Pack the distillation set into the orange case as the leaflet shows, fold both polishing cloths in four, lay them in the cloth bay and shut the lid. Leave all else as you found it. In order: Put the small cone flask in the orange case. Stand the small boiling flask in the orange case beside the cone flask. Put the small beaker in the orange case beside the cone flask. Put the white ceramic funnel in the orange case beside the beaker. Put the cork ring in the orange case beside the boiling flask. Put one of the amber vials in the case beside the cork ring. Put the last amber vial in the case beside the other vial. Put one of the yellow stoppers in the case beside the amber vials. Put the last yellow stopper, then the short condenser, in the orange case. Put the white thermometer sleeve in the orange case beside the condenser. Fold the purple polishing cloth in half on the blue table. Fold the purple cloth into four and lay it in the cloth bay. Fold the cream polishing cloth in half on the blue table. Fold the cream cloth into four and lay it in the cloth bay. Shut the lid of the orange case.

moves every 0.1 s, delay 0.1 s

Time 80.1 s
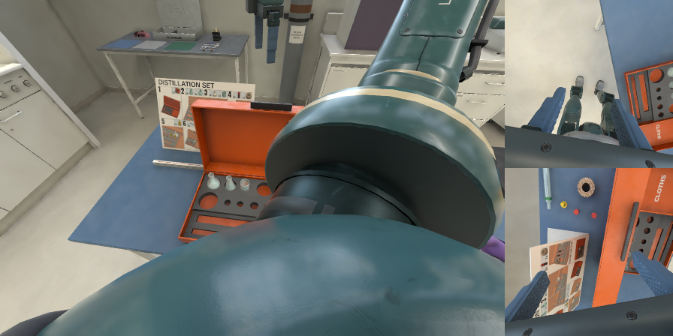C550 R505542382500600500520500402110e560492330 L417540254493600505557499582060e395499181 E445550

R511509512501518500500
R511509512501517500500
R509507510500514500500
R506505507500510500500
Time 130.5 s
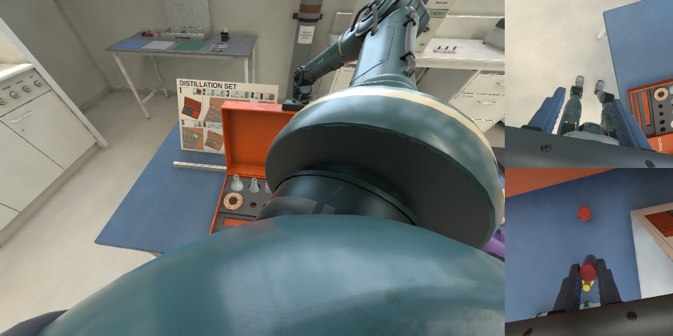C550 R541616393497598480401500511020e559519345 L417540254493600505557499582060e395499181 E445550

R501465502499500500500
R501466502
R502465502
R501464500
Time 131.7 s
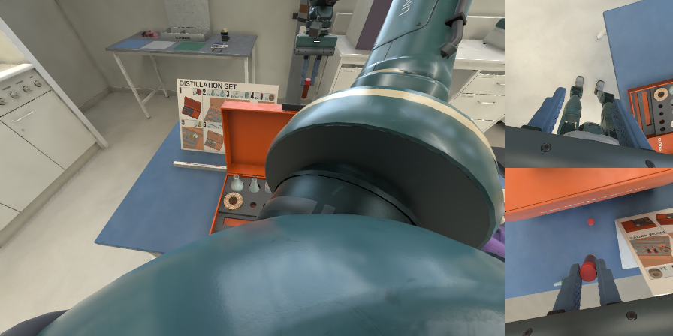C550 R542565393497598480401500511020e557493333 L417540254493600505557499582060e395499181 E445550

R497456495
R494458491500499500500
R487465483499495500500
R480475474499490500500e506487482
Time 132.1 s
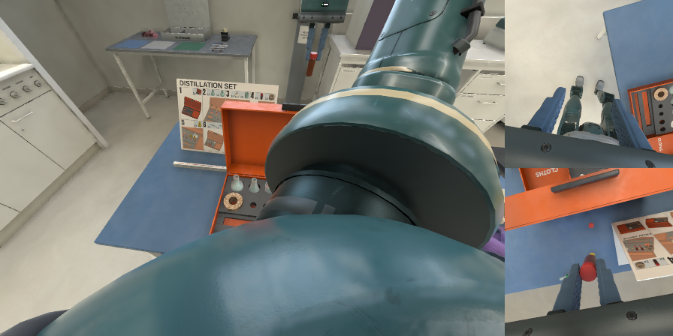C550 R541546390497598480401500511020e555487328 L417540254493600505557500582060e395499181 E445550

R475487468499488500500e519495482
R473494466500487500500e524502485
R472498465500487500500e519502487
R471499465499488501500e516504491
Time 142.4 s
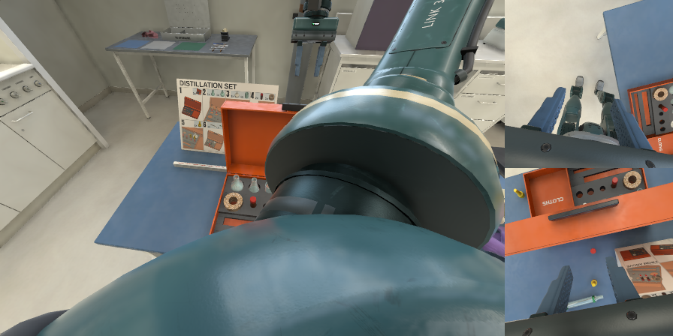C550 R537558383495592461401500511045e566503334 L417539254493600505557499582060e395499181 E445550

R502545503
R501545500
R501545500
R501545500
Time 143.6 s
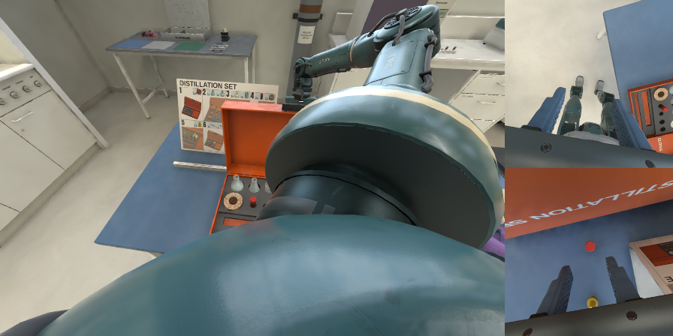C550 R539611382495592461401500512045e568526342 L417540254493600505557499582060e395499181 E445550

R499517495
R499508498
hold
R500500500
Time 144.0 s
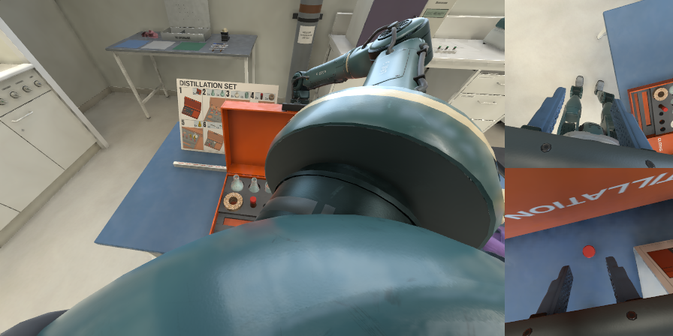C550 R538618380495592461401500512045e568530343 L417539254493600505557499582060e395499181 E445550

hold
hold
Re496495502
Re492491504
Re490488504
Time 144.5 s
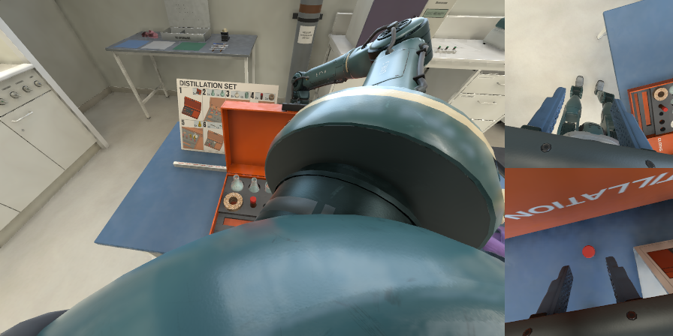C550 R538618380495592461401500512045e568529343 L417539254493600505557499582060e395499181 E445550

Re488488505
R501499500e485486506
Re483485506
Re481485506
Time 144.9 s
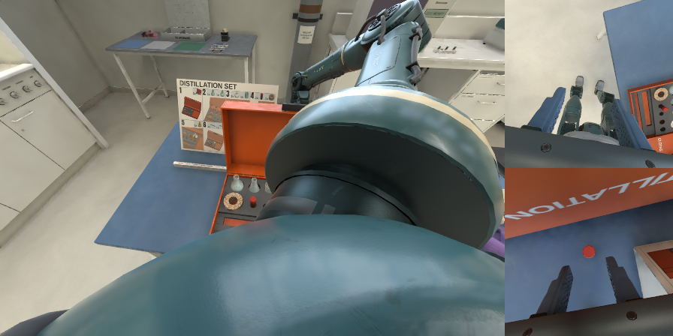C550 R538619380495592461401500512045e563524345 L417540254493600505557500582060e395499181 E445550

Re480487506
Re478488506
Re478489505
R500499500e476490505
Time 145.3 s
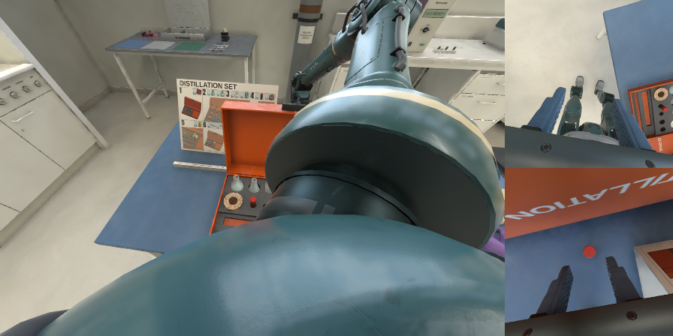C550 R538619380495592461401500512045e554518347 L417540254493600505557500582060e395499181 E445550

Re480493504
hold
hold
hold
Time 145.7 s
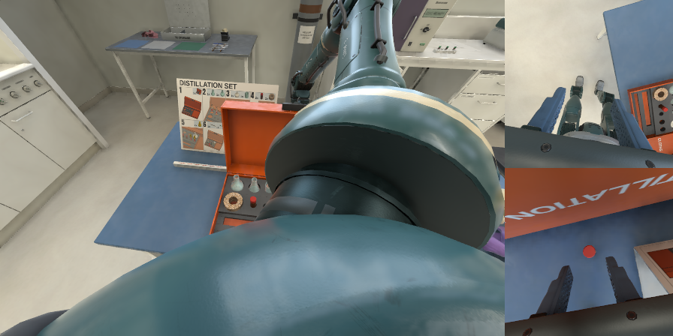C550 R538618380495592461401500512045e547515349 L417539254493600505557499582060e396499181 E445550

R500504499500500500497
R499508496
R499512493
R498514492
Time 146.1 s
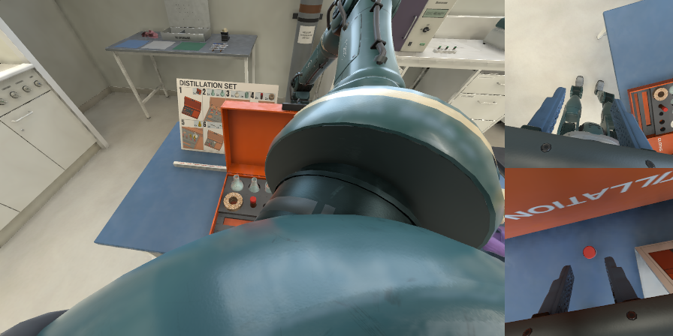C550 R538620379495592461401500512042e547515349 L417539254493600505557499582060e396499181 E445550

R499517492
R499517493500499500497
R499517494
R499517495
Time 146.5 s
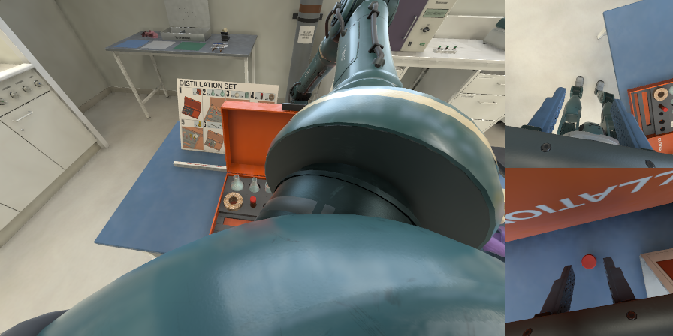C550 R537627376495592461401500512039e547519350 L417539254493600505557499582060e396499181 E445550

R500514496
R500509498
R500505499
hold
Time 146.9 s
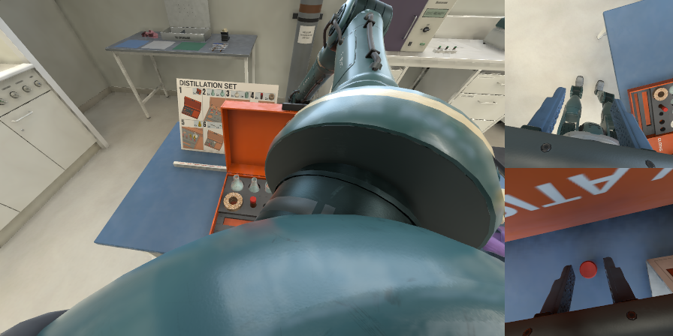C550 R537632374496592461401500511039e548522350 L417539254493600505557499582060e396499181 E445550

hold
hold
R500500500500500500496
hold
R500500500500500500496
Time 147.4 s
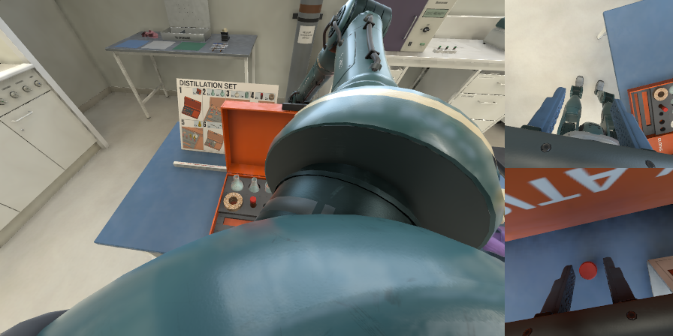C550 R537633374496592461401500511035e548523351 L417539254493600505557499582060e396499181 E445550

hold
R500499500500500500496
hold
R500500500500500500496
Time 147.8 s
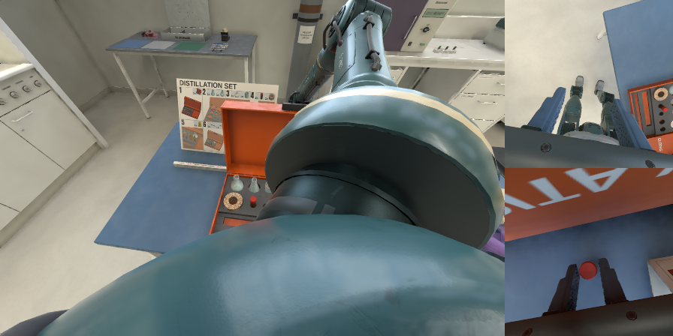C550 R537633374496592461401500511027e548523350 L417539254493600505557499582060e396499181 E445550

hold
R500500500500500500496
hold
R500500500500500500496
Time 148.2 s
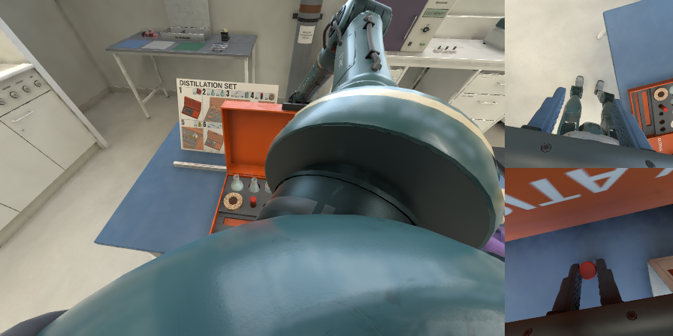C550 R537633374496592461401500511021e548523350 L417539254493600505557499582060e396499181 E445550

hold
R500500500500500500496
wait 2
R500498501
R500495502
R500492503
R500490503
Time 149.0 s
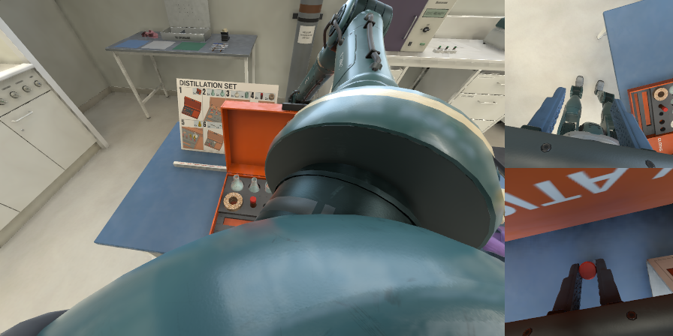C550 R537632374496592461401500511020e548522350 L417539254493600505557499582060e396499181 E445550

R500489503
R501488504
R501486505
R502482507
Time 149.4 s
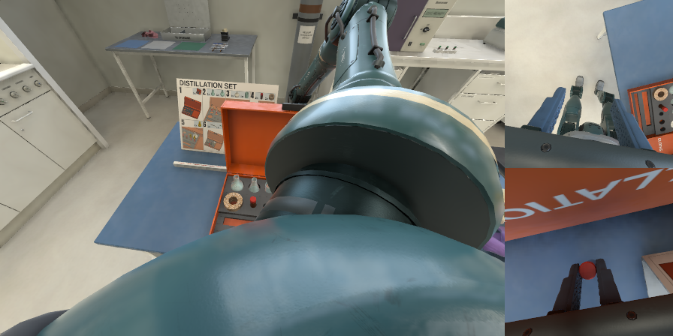C550 R537627376496592461401500511020e548519350 L417539254493600505557499582060e396499181 E445550

R502476509
R502471512
R503469513e495486497
R503468513
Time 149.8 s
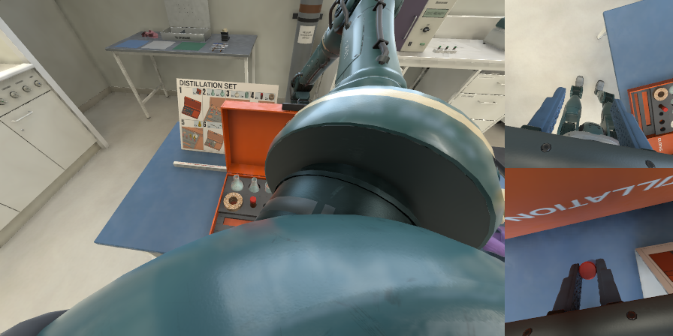C550 R538618380495592461401500511020e547514348 L417539254493600505557499582060e396499181 E445550

R503468511
R502467509
R502464507
R501459507
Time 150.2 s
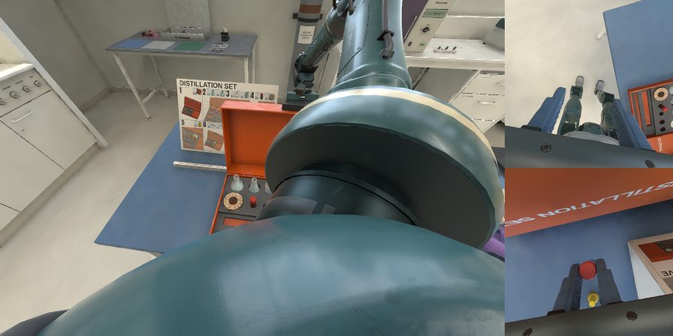C550 R539604384495592461401500511020e546508346 L417540254493600505557499582060e395499181 E445550

R501456504499501499500
R500455502
R500455501
R500455500e496480488
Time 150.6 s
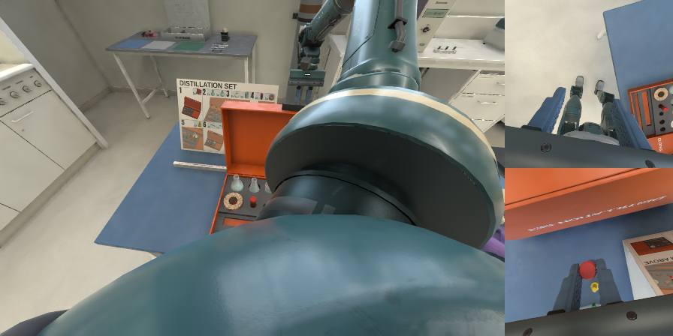C550 R540586386496592461401501512020e546500342 L417540254493600505557499582060e395499181 E445550

R500455499e495481488
R500455500e496484489
R499455500e497487490
R499455500e497489491
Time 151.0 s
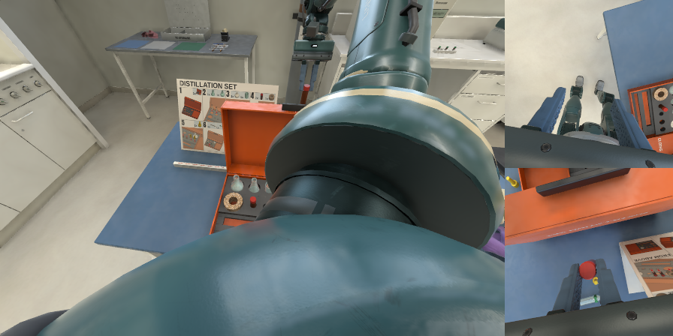C550 R540567386496592461401501512020e544492337 L417540254493600505557499582060e395499181 E445550

R498455499e496489491
R496457496
R491462487500496500500e503485485
R486471479500492500500e511484479
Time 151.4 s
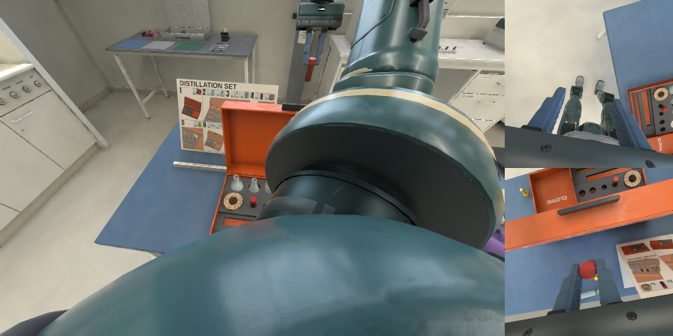C550 R539547386496592461401501511020e543487333 L417540254493600505557499582060e395499181 E445550

R480482471500489501500e519486477
R476491466499488501500e524490478
R474497464499487500500e527497482
R474498465500487500500e528503487
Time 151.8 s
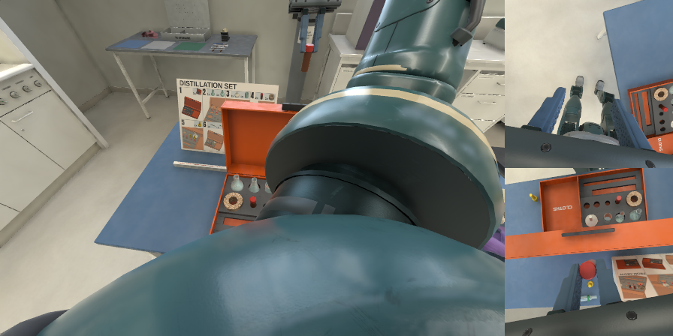C550 R532539374501592461400500497020e550481323 L417539254493600505557499582060e395499181 E445550

R474499465500487501500e527509493
R474499464499487501500e520507495
R474499464499487500500e513506498
R474498464499487500500e508504500
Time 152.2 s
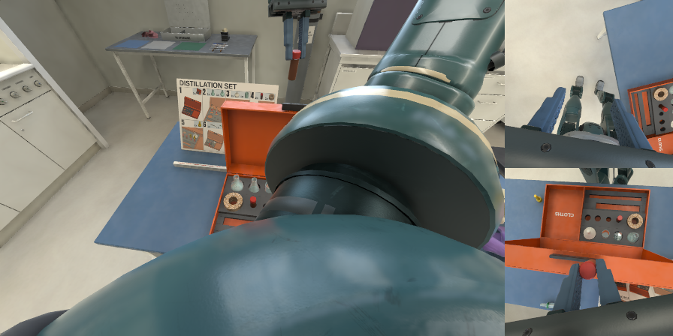C550 R521538358509592462403501477020e560482319 L417539254493600505557499582060e395499181 E445550

R474498464499487501500e503501499
R473499463499487501500e501504504
R473499464499487500500e497502504
R474500465499487500500e491497503
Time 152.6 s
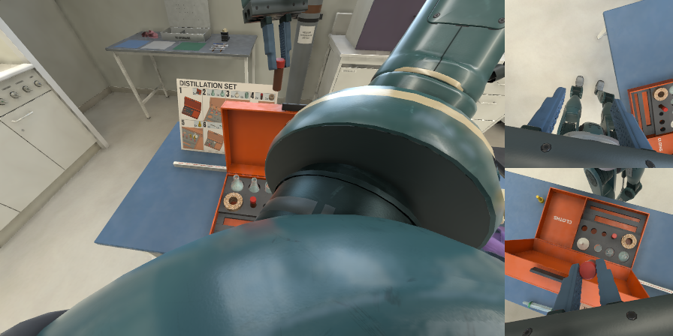C550 R510537342517592465409501458020e562484319 L417540254493600505557500582060e395499181 E445550

R476504465499486501500e491500507
R479511467499486501500e492503511
R486524473499487501500
R494535479499490500500
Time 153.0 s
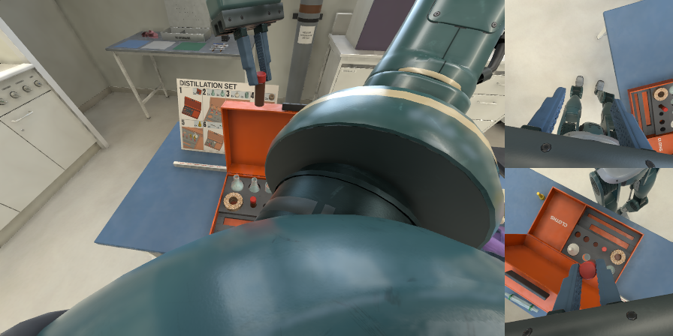C550 R501539328524592469420501441020e559484322 L417539254493600505557499582060e396499181 E445550

R500542486499492500500
R505544491500492501500
R507544493500492501500
R507544493500493500500
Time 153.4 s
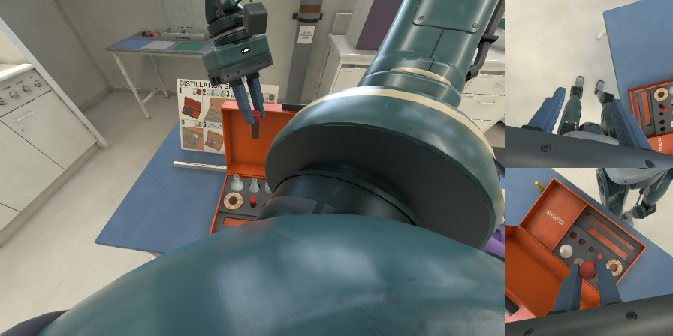C550 R500556321528592472429501430020e557487327 L417540254493600505557499582060e396499181 E445550

R506544493500493500500
R506544494500493500500
R507543495500494501500
R507541496500496501500
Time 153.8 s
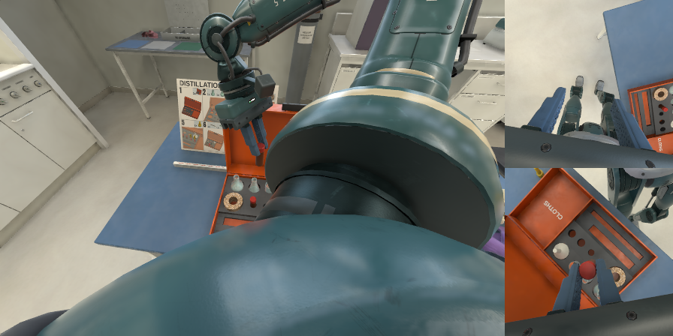C550 R503575318531592475436501423020e554491333 L417540254493600505557499582060e396499181 E445550

R507540498500498500500
R507540499500499500500
R506539499
R507539499
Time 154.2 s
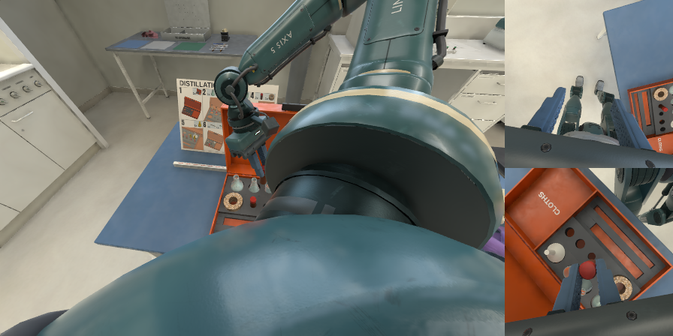C550 R506592317532592476440500420020e548497339 L417540254493600505557499582060e395499181 E445550

R507538500
R506537500e480516513
R504532500
R502526500
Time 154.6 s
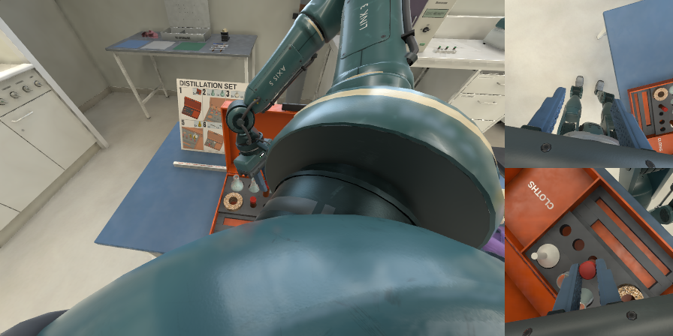C550 R509609317532592476440500420020e541504345 L417540254493600505557499582060e395499181 E445550

R501522500
R501521500
R500517500
R500512500
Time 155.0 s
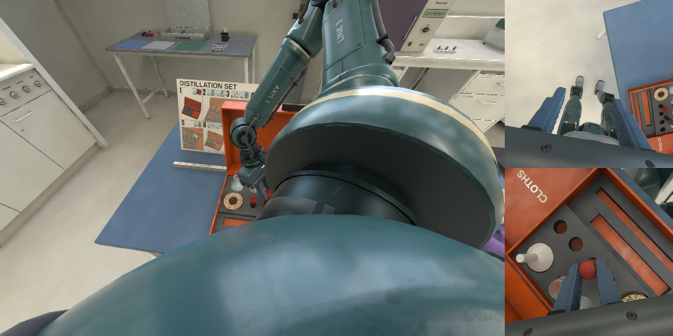C550 R509619317531592476439500420020e535510349 L417540254493600505557499582060e395499181 E445550

R500506500
hold
hold
hold
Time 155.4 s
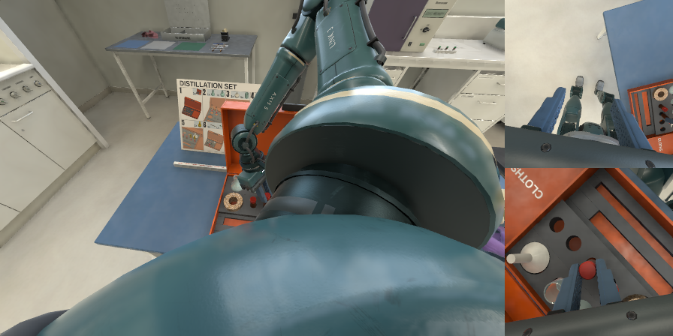C550 R509623317531592476439500420020e533512350 L417540254493600505557499582060e395499181 E445550

R501502500
R501505500
R500506500
R500506501
R500506501
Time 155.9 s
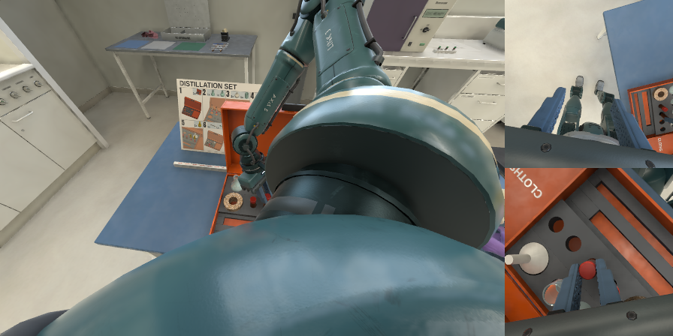C550 R510624317531592476439500420020e532514351 L417540254493600505557499582060e395499181 E445550

R500506500
R500505500
R500505500
hold
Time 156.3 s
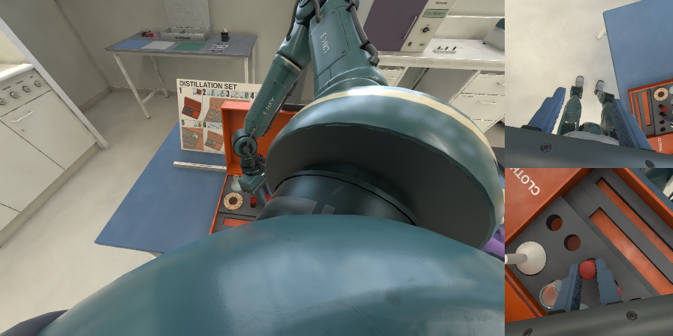C550 R510627317531592476439500420020e531515351 L417540254493600505557499582060e395499181 E445550

hold
hold
R500504500
R500508500
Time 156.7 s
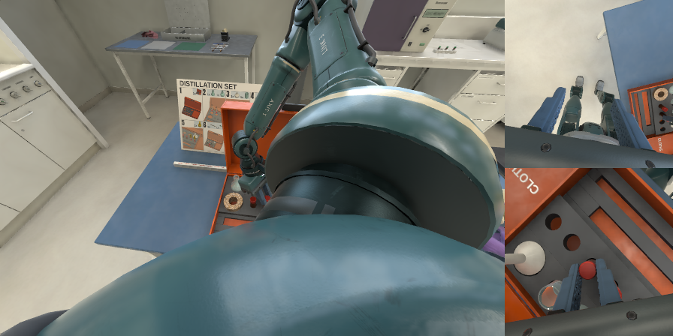C550 R510628317531592476439500420020e530516351 L417540254493600505557499582060e395499181 E445550

R500509500
R500508500
hold
hold
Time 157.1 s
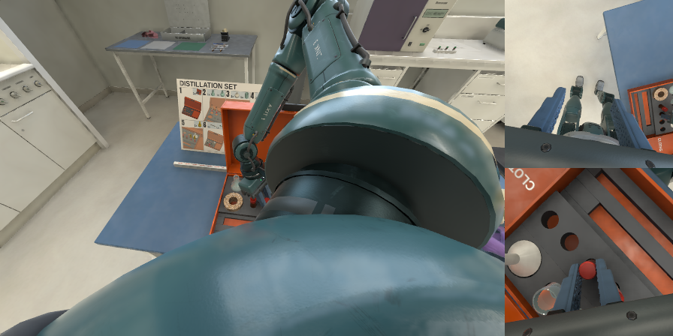C550 R510631317531592476439500420020e528518352 L417540254493600505557499582060e395499181 E445550

R500500500
hold
R500500500500500500513
hold
hold
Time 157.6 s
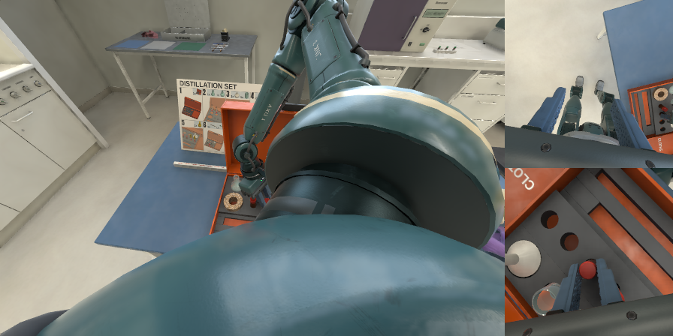C550 R510631317531592476439500420026e528518352 L417540254493600505557499582060e395499181 E445550

hold
hold
hold
R499494500
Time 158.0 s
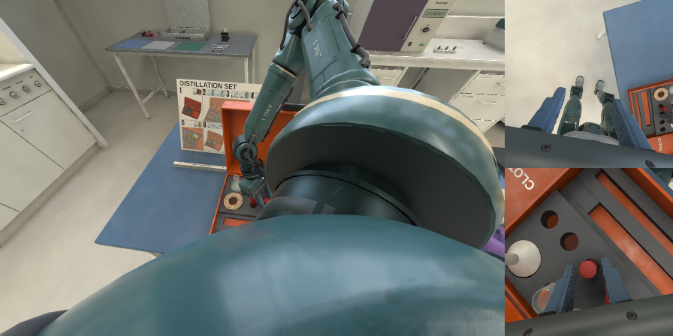C550 R510631317531592476439500420033e528518352 L417540254493600505557499582060e395499181 E445550

R499486501
R499479501
R498475501
R497472501
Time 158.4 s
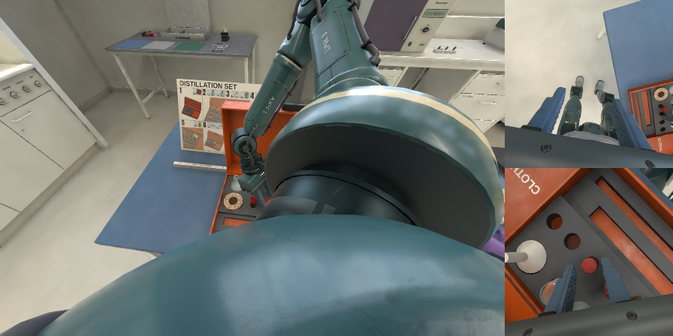C550 R509625317531592476439500420033e531515351 L417540254493600505557499582060e395499181 E445550

R496471501
R494468501
R492464502
R489460503
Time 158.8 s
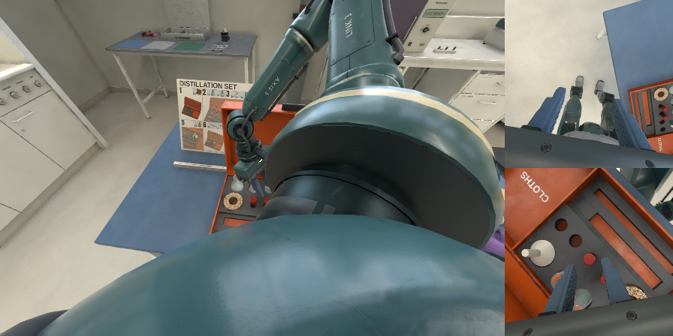C550 R507611318531592477439500420033e538507347 L417540254493600505557499582060e395499181 E445550

R487458503
R488457504500503500500
R491458506501507500504
R494457507502511501500
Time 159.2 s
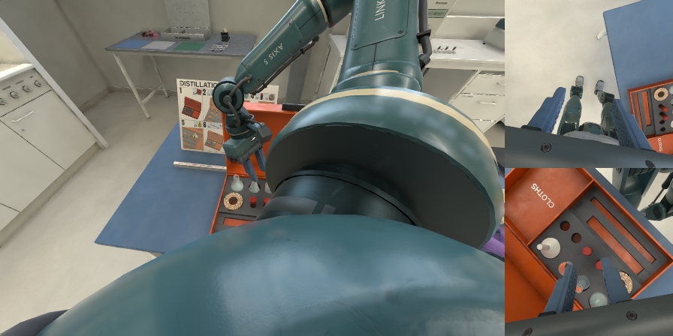C550 R502593319530592476437500422033e545499342 L417540254493600505557499582060e396499181 E445550

R497457507502514501506
R498456508502516501500
R499455510502516501500
R500456510502516501500
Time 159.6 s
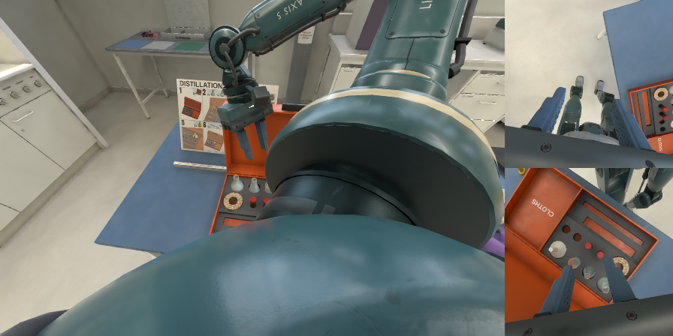C550 R501575322523594473423501436039e556494334 L417540254493600505557499582060e395499181 E445550

R500458510502516501505
R503462513502516501500
R507468516502516501500
R511478518501516501500
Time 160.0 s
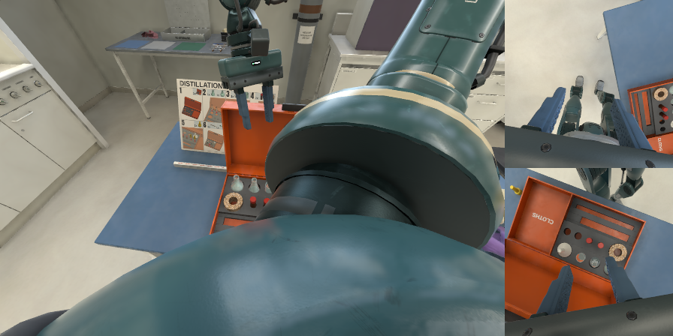C550 R502558327514595472410500456044e564490325 L417540254493600505557499582060e395499181 E445550

R513486520501516500500
R515493521501516499500
R517496523501516499500
R518499524501516499500
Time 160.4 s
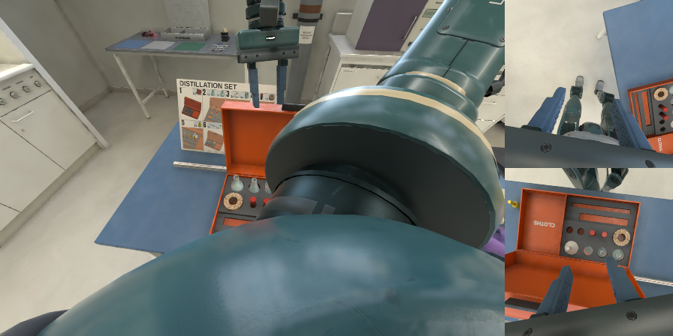C550 R507552335507595470402500478044e570490320 L417540254493600505557499582060e395499181 E445550

R520500525501516499500
R520500526501515499500
R520500526501515499500
R519501525502516499500
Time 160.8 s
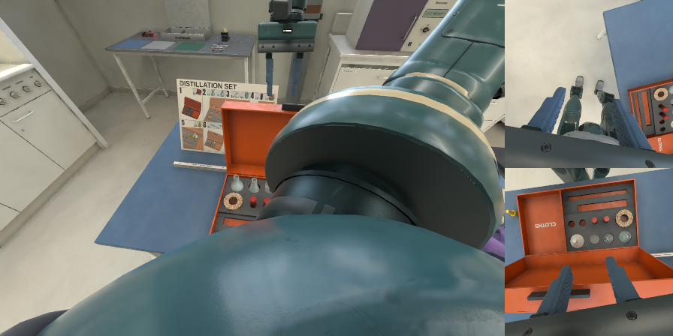C550 R515552346500595470400501502044e573491317 L417540254493600505557499582060e395499181 E445550

R520501525502516499500
R520500526501516500500
R519500526501516500500
R519501526501516499500
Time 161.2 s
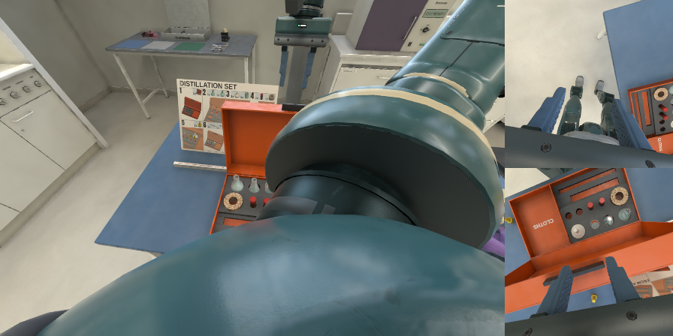C550 R524552358494596472403501526044e575491316 L417540254493600505557499582060e395499181 E445550

R520501526501516499500
R520500526501516499500
R519500526502516499500
R519500525502515499500
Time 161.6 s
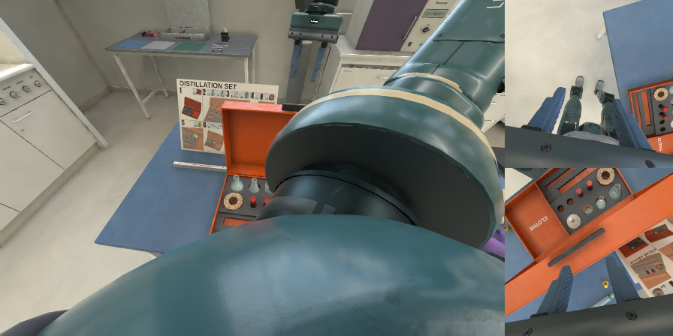C550 R532552369488596475412502548044e575492317 L417540254493600505557499582060e395499181 E445550

R520500526501515500500
R520500526501516500500
R520501526501516499500
R519503525501516499500
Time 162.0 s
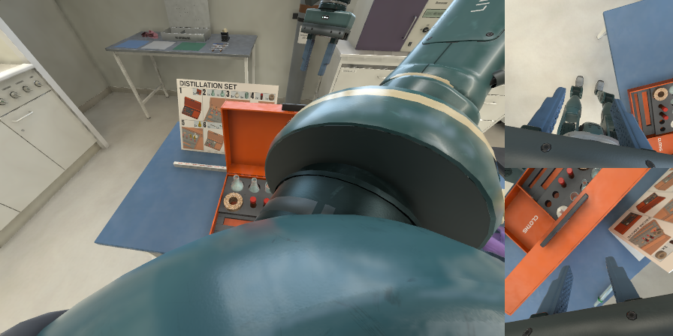C550 R540552380483597480426501567044e574493320 L417540254493600505557499582060e395499181 E445550

R517505523501516499500
R515510521501516499500
R513514519502516500500
R510521517501516500500
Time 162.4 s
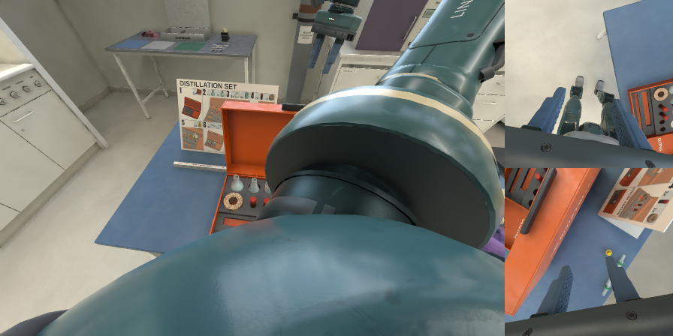C550 R547555390480597485444501583044e572496324 L417540254493600505557499582060e395499181 E445550

R508527515501516500500
R505534513500516499500
R503537511500515499500
R502539510501515500500
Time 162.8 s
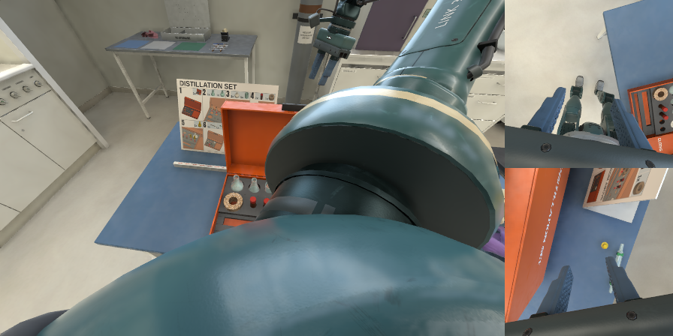C550 R550567396477597491465501594044e572500328 L417540254493600505557499582060e395499181 E445550

R502538509501516500500
R502538509501516500500
R502539509500516500500
R501539509500515500500
